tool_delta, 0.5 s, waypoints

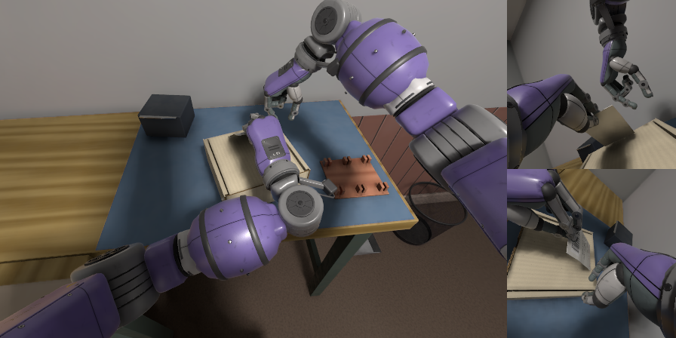R 73 341 482, 15 99 7, -98 14 14, 13, tips 15 27 124, 15 66 125, 7 43 74, -10 40 66. L 6 324 403, -32 50 80, 19 87 -46, 0, tips 15 -39 123, 25 -49 125, 6 -50 125, -10 -42 56. Base. Camera 494, 0 75 67, 100 0 0

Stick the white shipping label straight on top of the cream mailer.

R487515507509495472501t500500500i499500500m500500501r500500500 L500537501500500500500t503482493i496510496m499508495r500499500 B500500500
